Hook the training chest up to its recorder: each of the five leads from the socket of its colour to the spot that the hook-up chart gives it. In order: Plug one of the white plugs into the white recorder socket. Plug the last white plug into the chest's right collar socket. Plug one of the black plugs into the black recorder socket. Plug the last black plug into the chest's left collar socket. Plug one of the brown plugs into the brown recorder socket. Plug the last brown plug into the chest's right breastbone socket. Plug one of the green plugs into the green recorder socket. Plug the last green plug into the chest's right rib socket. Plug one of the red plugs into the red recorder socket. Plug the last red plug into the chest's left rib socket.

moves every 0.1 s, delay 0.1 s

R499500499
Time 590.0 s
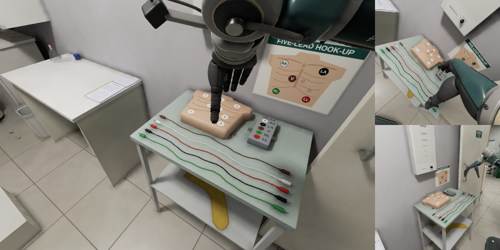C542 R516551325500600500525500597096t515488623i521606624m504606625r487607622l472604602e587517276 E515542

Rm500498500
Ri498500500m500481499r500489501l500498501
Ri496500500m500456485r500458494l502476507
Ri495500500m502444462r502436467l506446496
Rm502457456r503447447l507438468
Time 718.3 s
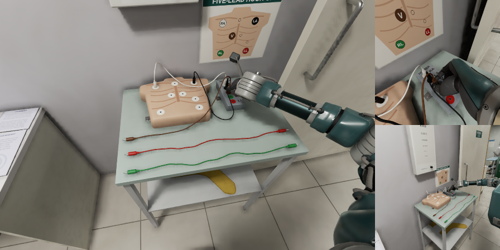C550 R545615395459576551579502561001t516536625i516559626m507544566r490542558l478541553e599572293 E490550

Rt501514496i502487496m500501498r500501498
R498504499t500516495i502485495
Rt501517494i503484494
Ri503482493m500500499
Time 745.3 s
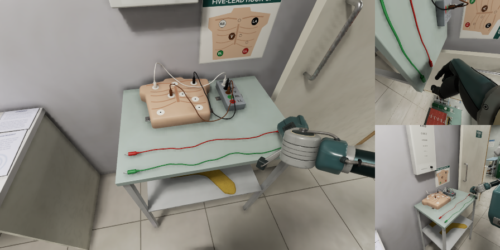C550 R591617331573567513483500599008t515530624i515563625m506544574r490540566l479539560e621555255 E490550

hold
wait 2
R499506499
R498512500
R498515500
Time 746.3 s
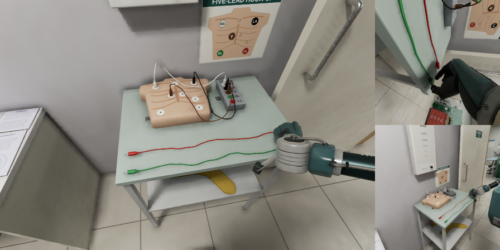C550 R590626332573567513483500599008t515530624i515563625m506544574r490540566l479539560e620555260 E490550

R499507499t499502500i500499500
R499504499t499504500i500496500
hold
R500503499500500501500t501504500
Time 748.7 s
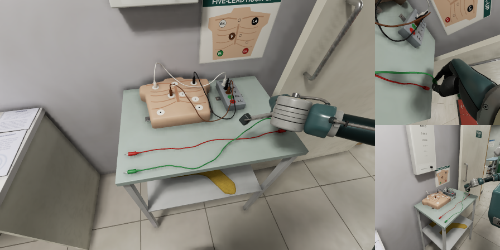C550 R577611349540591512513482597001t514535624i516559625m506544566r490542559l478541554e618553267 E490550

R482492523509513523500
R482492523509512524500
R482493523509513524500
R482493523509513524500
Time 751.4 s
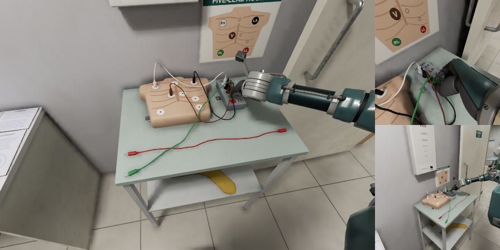C550 R547613387457577546579508561001t514535624i516559625m506544566r490542559l478541554e603555291 E490550

hold
R499502499i501493498
Rt501508498i501492498
Rt501509498i501491498m500500499r500500499l501500499
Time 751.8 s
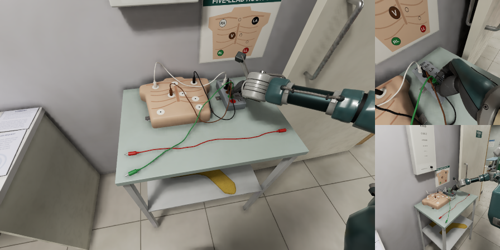C550 R547613388456577547579507561001t515535624i516559625m506544566r490542559l478541554e603556292 E490550

R499502498t500510497i501490497m500500498r500501498l501501498
Rt501511496i502489496
Rt501513496i502488496m500501498r500501498l500501498
hold
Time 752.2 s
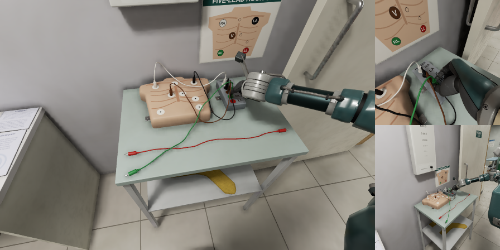C550 R547613388456577547579507561001t515536624i516558625m506544564r490543557l479542552e603556292 E490550

hold
R500499498m500500499
R500496498
R499495499
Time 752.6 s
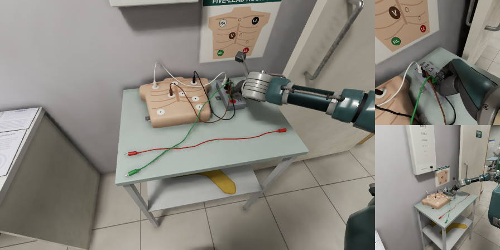C550 R547613388457577546579508561001t515536624i516559626m506545563r490543556l478542551e603556292 E490550

R499494499t501509497i501491497
R499495499t501506498i501494498m500500501l500500501
Rm500499502r500499501l501499502
Rm500499503r500499502
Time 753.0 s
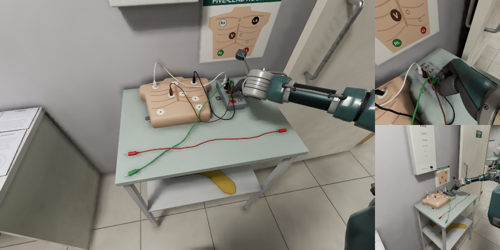C550 R547611387457577546579508561002t515536624i516559626m507545563r490543556l478542551e603555291 E490550

Rr500499502l501499502
hold
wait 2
R499501498502500501500
R499502498504500502500
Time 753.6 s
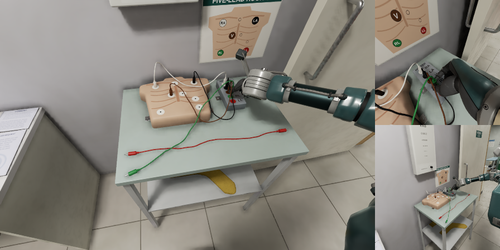C550 R547611388456577547579508561001t515536624i516559626m507544566r490542559l479541553e603555291 E490550

R500503498503500502500
R500504499
R499504499
R499504499
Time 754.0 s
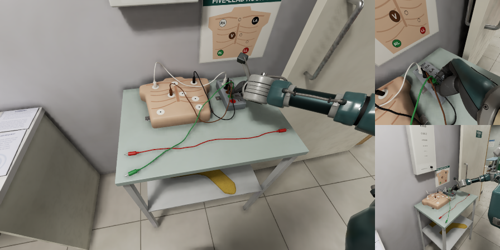C550 R547613388455575549579507561001t515536624i516559626m507544566r490542559l479541553e604556290 E490550

hold
R499502499
Rt500507498i500492498m500500501
Rt501509498i501491498m500501500
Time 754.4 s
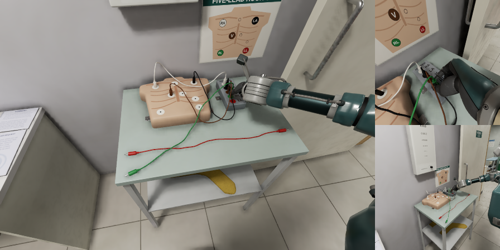C550 R547614388455574549579507561001t515536624i516559626m507544566r490542559l479541553e604557291 E490550

Rt501507498i501492498l500500499
Rt501509498i502491497m500500499
Rt500510497i501490497m500500498r500501498l500501499
Rt501512496i501489496l500501499
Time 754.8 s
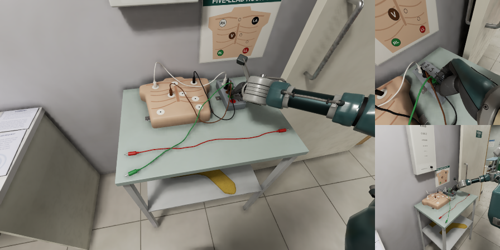C550 R547614388455574549579507561001t515535625i516558626m507545566r490542559l478541553e604557291 E490550

Rt501513496i501488496m500500498l500501499
Rr500501499
Rt502515495i503485495l500500499
R499502498t502517494i503484494
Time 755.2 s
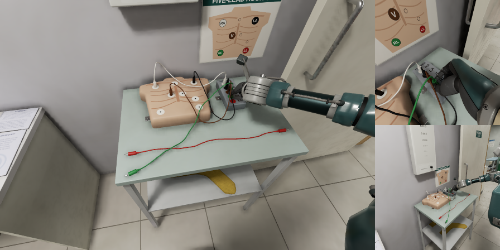C550 R547614388455574549579507561001t515536625i516558626m507545564r490543557l478542552e604557291 E490550

R499503498i503483494
R499505499
R499506499r500500499
hold
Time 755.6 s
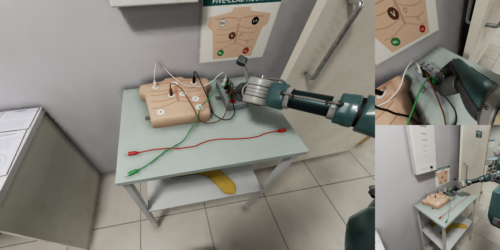C550 R547615388455574549579507561000t515536624i517558626m507545563r490543556l478542551e604557291 E490550

R499503499
hold
hold
hold
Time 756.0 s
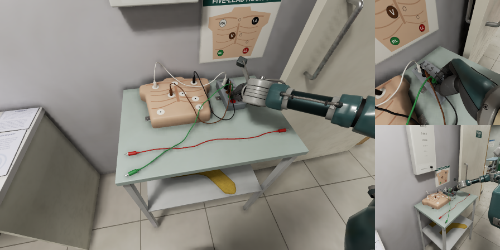C550 R547616388455574549579507561000t515536624i517558626m507545563r490543556l478542551e604558291 E490550

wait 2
R499500499t501515495i502485494r500500501
R499498499t500507497i500493497m500500503r500499502l501498502
R499498499t500498499i499502499m500497506r500499505l500499505
Rt500495500i499505500m500499506r500498506l501498505
Rt500494500i499506500
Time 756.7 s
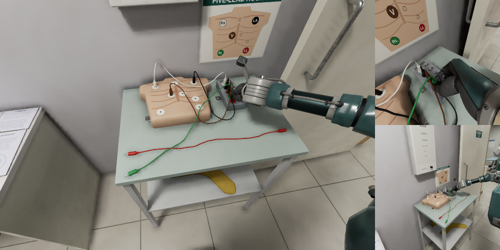C550 R547615388455575549579507561002t515534624i516559625m507543567r490542559l478540554e604558291 E490550

Rm500500503l500500502
Rt500498500i500502500m500500502r500500502l500500502
Rm500500502
Ri500499500m499500502r500500502l501500502
Rm499500502r500500502
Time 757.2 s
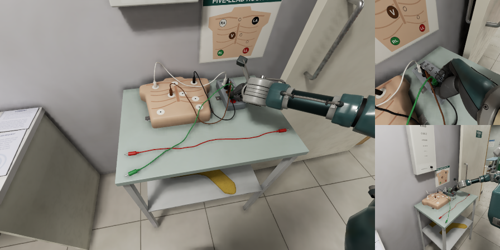C550 R547615388455575549579507561008t515530624i516564625m506543572r490541564l479539558e604558291 E490550

Rm500500502
Rr500499501l500500501
Rr500499501
R498498499
R497496500t500502500i500497500
Rt500504500i501495500
hold
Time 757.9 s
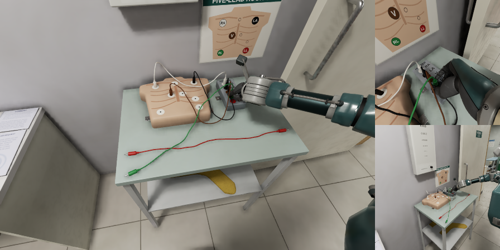C550 R546614388455575549579507561006t515532624i516561626m507543574r490540566l479539559e604557291 E490550

Rt500504500i501495500
Rt500504500i500499500
Rt500505499i500493498
Rt502519493i503480492m500500498r500500498l500500498
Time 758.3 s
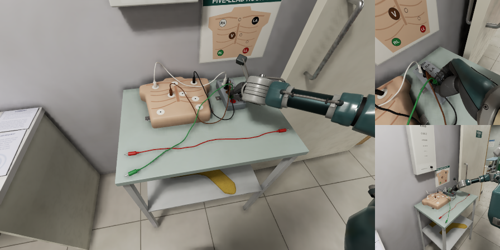C550 R546614388455575549579507561002t515534625i516559626m507543574r490540566l479539559e604557291 E490550

Rt504530486i506468484m500500497r500500497
Rt504534483i507466481m500500497l501500497
Rt504533484m500500497r500500497
Rm500500497r500500497l501501498
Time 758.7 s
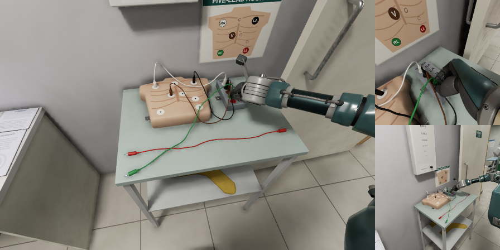C550 R546614388455575549579507561000t515536624i516557625m507543571r490540563l479539557e604557291 E490550

Rm500500497l501500498
Ri507466482m500500497r500500497l500500498
hold
Rt505533484m500500497r500500497l500500498
hold
Ri507465481m500500497r499501498l500501498
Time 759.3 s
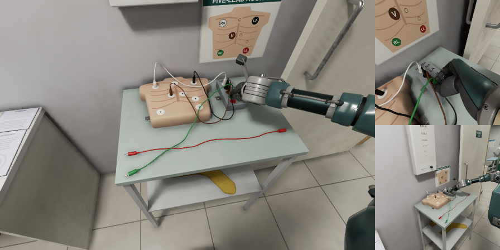C550 R546614388455574549579507561000t514536624i516557626m507543566r491540559l479540553e604557291 E490550

hold
hold
R499501499t505534483m500501499r500501499l500501499
R500503499
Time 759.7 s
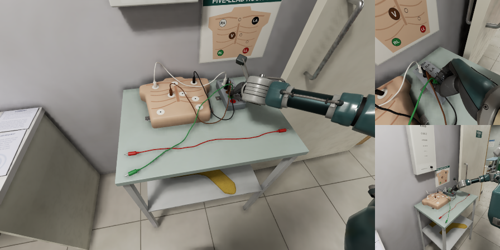C550 R546614388455574549579507561000t514536624i516557626m507543564r490541557l478541552e604557291 E490550

R500505499500498500500
R500508499500496500500m500501499r500502499
R501509498499493500500
R501510498499490499500
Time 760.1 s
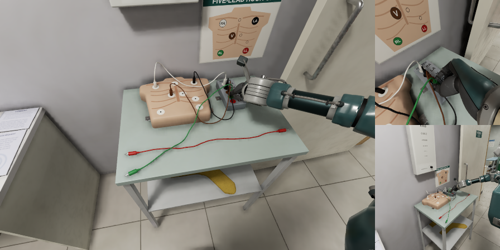C549 R546615389453574548576507565000t515536624i517557626m507545563r490542556l478541551e604558291 E490550

R501511499499487499500
R501512499499486500500e504498495
R501512499499485500500e504496495
R500509499499485499500
